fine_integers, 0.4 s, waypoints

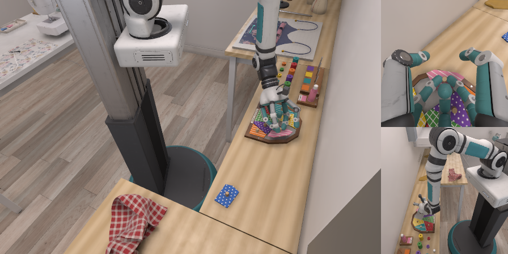R 519 -143 60, 25 -70 -67, -73 31 -60, 46, tips 0 -59 146, 57 -18 147, 7 11 147, 13 -17 93, -12 -4 147. Base. Camera 298 -751 714, -12 67 -73, 99 10 -8
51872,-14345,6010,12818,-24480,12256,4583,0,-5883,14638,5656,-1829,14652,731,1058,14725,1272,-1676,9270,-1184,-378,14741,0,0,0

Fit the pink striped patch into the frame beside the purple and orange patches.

51783,-13098,4521,11039,-24937,11872,3070,0,-5897,14638,5588,-1877,14673,195,625,14403,1272,-1671,9261,-615,-31,14421,-16,-4,1
